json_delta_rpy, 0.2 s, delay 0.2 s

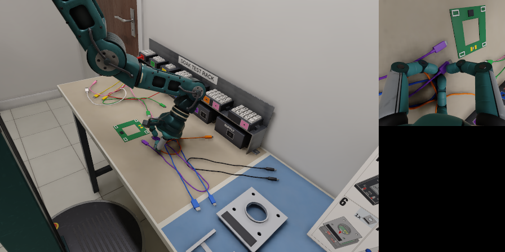R 329 -79 5, -12 50 -86, 74 62 26, 20, tips 0 -18 136, 16 9 137, -15 9 135. Base. Camera -30 -603 554, 56 57 -60, 76 -64 9

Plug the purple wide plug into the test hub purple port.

{"arm": {"position": {"x": -0.1, "y": 0.2, "z": -1.0}, "grip": 0.06, "thumb": {"thumb_x": 0.0, "thumb_y": 2.7, "thumb_z": -0.6}, "index": {"index_x": -2.0, "index_y": -1.6, "index_z": 0.1}, "middle": {"middle_x": 1.5, "middle_y": -1.0, "middle_z": -0.5}}}
